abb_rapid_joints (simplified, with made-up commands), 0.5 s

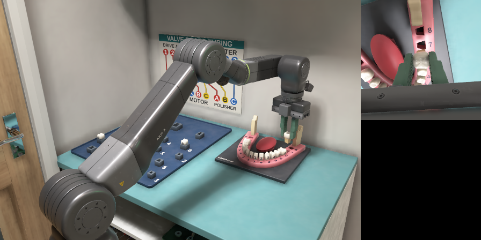R joints 10 65 30 0 85 2, 759 -195 98, 0 0 -100, -21 -98 0, 24. Torso joints 453. Base. Camera -256 -512 595, 73 55 -40, 59 -81 -4
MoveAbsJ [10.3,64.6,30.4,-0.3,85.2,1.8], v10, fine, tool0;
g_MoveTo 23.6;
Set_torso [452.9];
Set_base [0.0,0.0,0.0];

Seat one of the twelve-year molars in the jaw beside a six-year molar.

MoveAbsJ [10.4,66.2,32.4,-0.3,81.5,1.7], v80, fine, tool0;
g_MoveTo 0.3;
Set_base [0.1,0.0,0.0];
